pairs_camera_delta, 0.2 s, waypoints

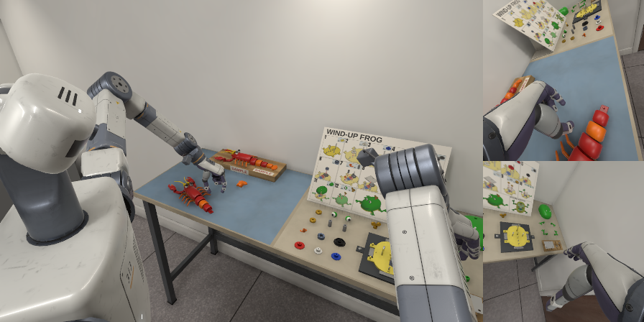R 327 165 504, 3 88 47, 96 -17 24, 96, tips 15 -12 123, 21 106 124, 4 106 125, -13 107 122, -28 104 102. L -104 118 1124, 3 92 38, -100 4 -1, 23, tips 15 -20 124, 15 -73 126, 7 -44 74, -10 -40 66, -22 -39 59. Base. Camera 685, -3 -88 -48

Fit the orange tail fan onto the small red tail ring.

R: position x=+0 y=+0 z=+0 rotation rx=+0.1 ry=+0.0 rz=+0.0 | L: position x=+82 y=-45 z=+79 rotation rx=+5.6 ry=+24.7 rz=+12.3 grip=+1 thumb thumb_x=+0 thumb_y=+0 thumb_z=+0 index index_x=+0 index_y=+0 index_z=+0 middle middle_x=+0 middle_y=+0 middle_z=-1 ring ring_x=+0 ring_y=+0 ring_z=+0 little little_x=+1 little_y=-1 little_z=+0 | base forward=+0 left=+0 turn_left=+0.0
